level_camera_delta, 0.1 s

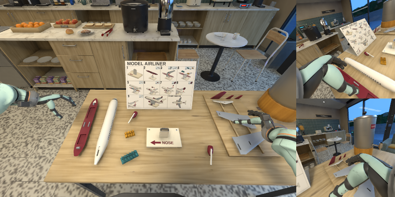R 400 428 315, -38 65 66, 87 0 50, 81, tips 13 -10 103, 18 89 104, 3 90 105. L -373 446 366, 44 88 -18, -37 0 -93, 64, tips 13 -2 105, 17 -80 106, 4 -78 105. Base. Head 0 42. Camera 631, 0 71 70, 100 0 0

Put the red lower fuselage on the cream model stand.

R500500500500500500500t500500500i500500500m500500500 L504513508503516507504t500504499i500500499m500499500 B500500500
